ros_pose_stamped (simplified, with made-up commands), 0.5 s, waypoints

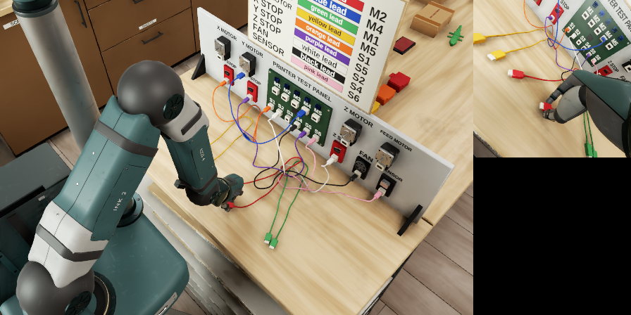R -31 444 15, 0 -1 -100, -17 98 -1, 6, tips 9 29 125, 16 55 125, 7 44 67. Base. Camera 450 40 1009, -46 41 -78, 67 74 -1
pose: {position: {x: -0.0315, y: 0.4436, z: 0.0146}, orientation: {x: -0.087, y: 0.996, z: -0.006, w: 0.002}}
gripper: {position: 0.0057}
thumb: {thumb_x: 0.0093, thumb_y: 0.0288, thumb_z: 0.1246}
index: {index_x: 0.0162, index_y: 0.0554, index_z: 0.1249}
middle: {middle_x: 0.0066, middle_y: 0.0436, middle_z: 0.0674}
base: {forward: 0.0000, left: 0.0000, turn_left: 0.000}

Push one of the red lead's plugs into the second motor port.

pose: {position: {x: -0.0299, y: 0.4505, z: 0.0083}, orientation: {x: 0.112, y: 0.983, z: 0.014, w: -0.142}}
gripper: {position: 0.0000}
thumb: {thumb_x: 0.0152, thumb_y: 0.0376, thumb_z: 0.1237}
index: {index_x: 0.0164, index_y: 0.0530, index_z: 0.1240}
middle: {middle_x: 0.0063, middle_y: 0.0441, middle_z: 0.0669}
base: {forward: -0.0001, left: 0.0000, turn_left: 0.000}
